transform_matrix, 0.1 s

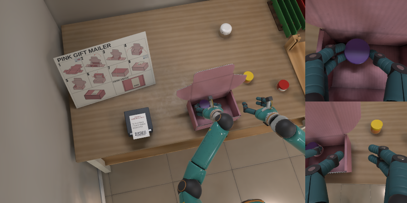R 549 -255 955, 72 -3 -70, -12 -99 -8, 50, tips 0 -34 146, 12 33 147, -12 33 147. L 631 -76 869, 58 -5 -81, -9 -100 0, 44, tips 0 34 145, 12 -29 146, -12 -26 146. Base. Camera 308 310 2146, 32 -12 -94, -35 -94 0
right matrix: 0.686 -0.117 0.718 0.549 -0.138 -0.990 -0.029 -0.255 0.714 -0.079 -0.695 0.955; gripper: 0.050; thumb: 0.000 -0.034 0.146; index: 0.012 0.033 0.147; middle: -0.012 0.033 0.147
left matrix: 0.807 -0.087 0.584 0.631 -0.070 -0.996 -0.051 -0.076 0.587 0.001 -0.810 0.869; gripper: 0.044; thumb: 0.000 0.034 0.145; index: 0.012 -0.029 0.146; middle: -0.012 -0.026 0.146
base: 0.000 0.000 0.000

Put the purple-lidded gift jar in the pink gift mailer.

right matrix: 0.686 -0.116 0.718 0.548 -0.138 -0.990 -0.029 -0.255 0.714 -0.079 -0.695 0.955; gripper: 0.051; index: 0.012 0.034 0.147
left matrix: 0.805 -0.088 0.586 0.635 -0.070 -0.996 -0.053 -0.077 0.589 0.002 -0.808 0.851; gripper: 0.030; thumb: 0.000 0.019 0.142; index: 0.012 -0.018 0.144; middle: -0.012 -0.015 0.143
